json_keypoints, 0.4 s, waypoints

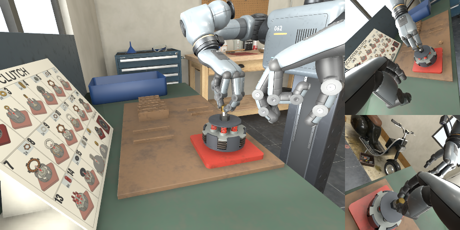R 552 164 141, 6 4 -100, -17 98 3, 12, tips 17 33 123, 25 62 125, 6 61 124, -14 42 56. L 573 354 186, 1 0 -100, -52 85 -1, 34, tips 17 -22 124, 26 -72 125, 6 -72 125, -13 -40 67. Base. Camera 849 541 310, -35 -86 -38, -92 40 -6
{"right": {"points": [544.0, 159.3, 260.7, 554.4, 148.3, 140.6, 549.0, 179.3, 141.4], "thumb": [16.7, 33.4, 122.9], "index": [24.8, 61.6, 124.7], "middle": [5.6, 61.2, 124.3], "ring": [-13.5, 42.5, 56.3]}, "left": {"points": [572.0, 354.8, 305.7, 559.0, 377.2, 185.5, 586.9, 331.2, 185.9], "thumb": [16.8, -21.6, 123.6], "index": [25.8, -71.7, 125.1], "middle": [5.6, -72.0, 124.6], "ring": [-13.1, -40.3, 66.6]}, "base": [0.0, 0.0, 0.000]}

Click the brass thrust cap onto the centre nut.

{"right": {"points": [545.1, 158.3, 251.3, 553.8, 153.0, 131.3, 550.3, 172.9, 131.8], "thumb": [17.2, 44.9, 119.2], "index": [24.8, 57.4, 123.4], "middle": [5.6, 53.5, 121.1], "ring": [-13.4, 42.3, 56.6]}, "left": {"points": [572.1, 354.5, 305.7, 559.0, 377.1, 185.5, 587.0, 330.9, 185.9], "thumb": [17.3, -21.8, 123.8], "index": [26.1, -72.2, 125.1], "ring": [-13.2, -40.4, 66.1]}}
